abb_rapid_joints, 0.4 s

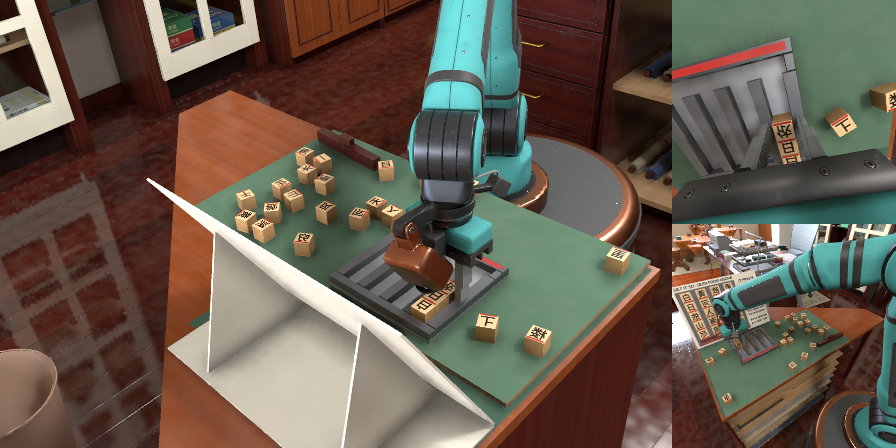R joints -44 15 104 0 61 31, 561 490 756, 0 0 -100, -23 97 0, 36. Camera 1037 1113 1430, -37 -73 -58, -86 51 -9
MoveAbsJ [-44.3,14.6,103.8,0.1,61.4,30.8], vmax, fine, tool0;
g_MoveTo 35.8;

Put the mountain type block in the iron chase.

MoveAbsJ [-44.0,13.7,103.2,0.1,62.9,30.5], vmax, fine, tool0;
